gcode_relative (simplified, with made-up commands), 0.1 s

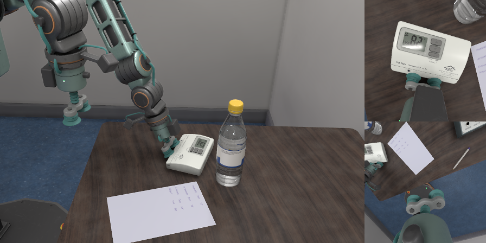R 501 -223 274, 1 0 -100, 0 -100 0, 40. L 632 40 2, 37 -6 -93, -16 -99 0, 40. Camera 794 -775 643, -14 83 -54, 98 17 1

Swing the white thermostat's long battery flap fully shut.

T1 G91 G1 X0.0 Y-1.0 Z-1.1
T2 G91 G1 X0.9 Y0.1 Z21.8 A-0.2 B-1.4 C0.0 S40.0
